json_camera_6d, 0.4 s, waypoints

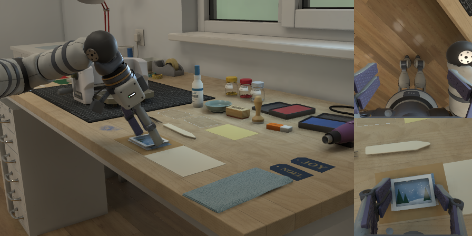R -64 35 1025, 41 79 46, 43 28 -86, 82. L -540 -220 1065, 4 96 26, 98 2 -20, 120. Camera 324, -4 -96 -26
{"right": {"position": [-0.064, 0.035, 1.025], "rotation": [0.806, -0.547, 0.226, 0.429, 0.277, -0.860], "gripper": 0.082}, "left": {"position": [-0.540, -0.220, 1.065], "rotation": [0.199, -0.265, 0.944, 0.979, 0.018, -0.201], "gripper": 0.120}}

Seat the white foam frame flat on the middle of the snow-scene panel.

{"right": {"position": [-0.064, 0.038, 1.025], "rotation": [0.806, -0.547, 0.226, 0.429, 0.277, -0.859], "gripper": 0.104}, "left": {"position": [-0.540, -0.220, 1.064], "rotation": [0.199, -0.265, 0.944, 0.979, 0.018, -0.201], "gripper": 0.120}}
